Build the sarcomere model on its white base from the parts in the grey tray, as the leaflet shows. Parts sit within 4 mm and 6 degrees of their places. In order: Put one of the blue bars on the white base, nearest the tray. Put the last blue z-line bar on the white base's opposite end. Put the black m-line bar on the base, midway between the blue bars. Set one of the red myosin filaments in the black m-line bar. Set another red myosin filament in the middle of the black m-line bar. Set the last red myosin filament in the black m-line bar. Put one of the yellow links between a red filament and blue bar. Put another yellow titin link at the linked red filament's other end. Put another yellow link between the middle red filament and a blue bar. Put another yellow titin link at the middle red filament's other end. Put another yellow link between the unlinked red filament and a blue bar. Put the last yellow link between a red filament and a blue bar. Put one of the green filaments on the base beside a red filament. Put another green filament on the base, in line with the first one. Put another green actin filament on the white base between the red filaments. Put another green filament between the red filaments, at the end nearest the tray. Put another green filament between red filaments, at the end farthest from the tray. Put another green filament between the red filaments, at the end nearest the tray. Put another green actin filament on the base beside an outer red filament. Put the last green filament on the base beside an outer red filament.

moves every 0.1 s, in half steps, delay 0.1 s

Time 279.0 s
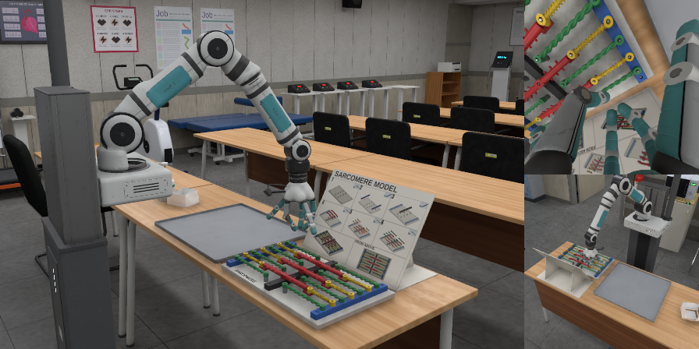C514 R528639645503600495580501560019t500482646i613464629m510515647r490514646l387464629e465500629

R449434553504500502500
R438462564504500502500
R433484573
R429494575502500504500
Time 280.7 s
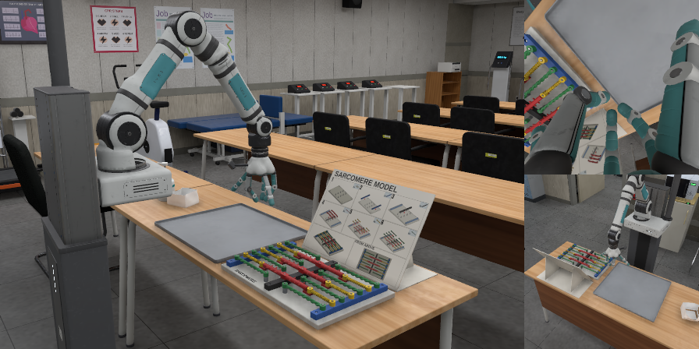C514 R497627678500600500580500560020t500482646i613464629m511515647r490515646l387464629e444486640

Rt500489500m507509500r493510500
Rt500488500m508510500r493510500
Rt500488500m508510500r493510500
Rt500490500m506509500r494508500
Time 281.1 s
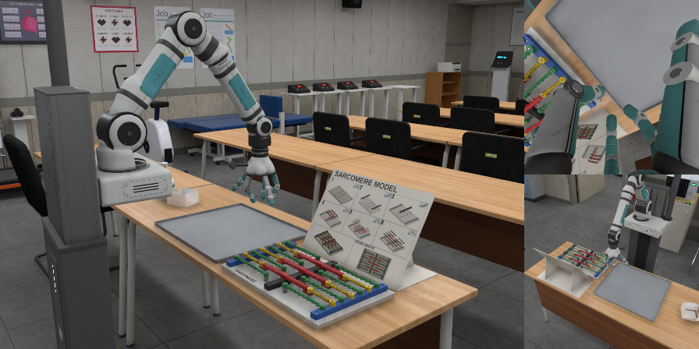C514 R497627678500600500580500560045t500469646i613464629m518524646r482525646l387464629e444486640

hold
hold
hold
hold
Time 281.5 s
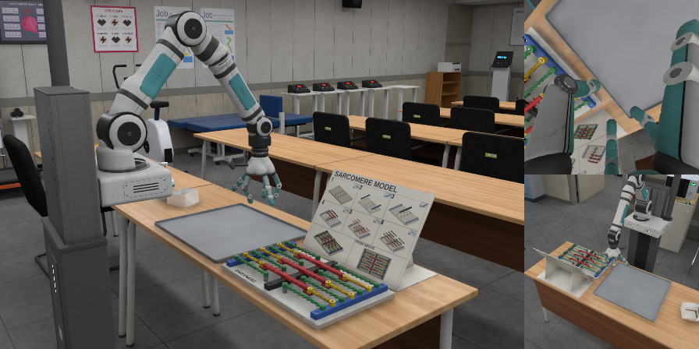C514 R497627678500600500580500560064t500459646i613464629m523533646r477532646l387464629e444486640

hold
hold
hold
hold
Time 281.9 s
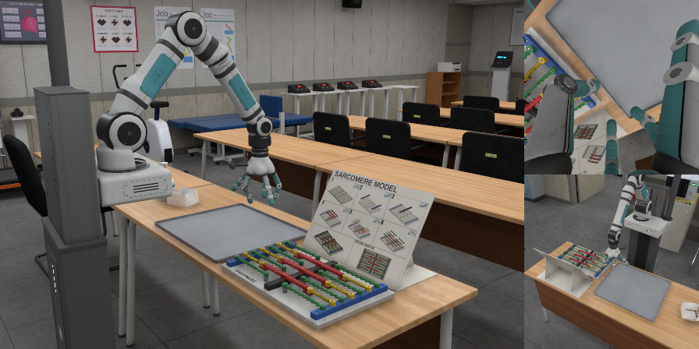C514 R497627678500600500580500560065t500459646i613464629m524533646r476533646l387464629e444486640

R500498496
hold
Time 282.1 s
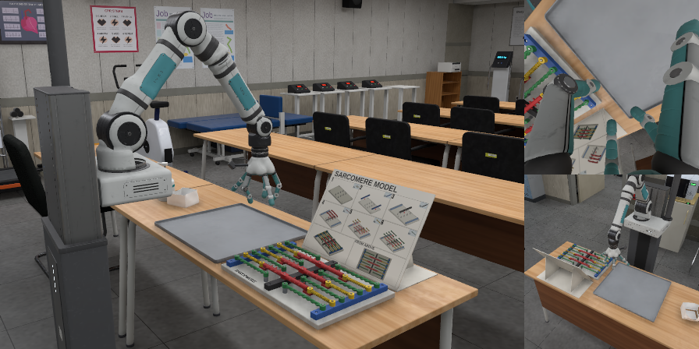C514 R497627678500600500580500560065t500459646i613464629m524533646r476533646l387464629e444486640

hold
hold
hold
hold
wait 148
done
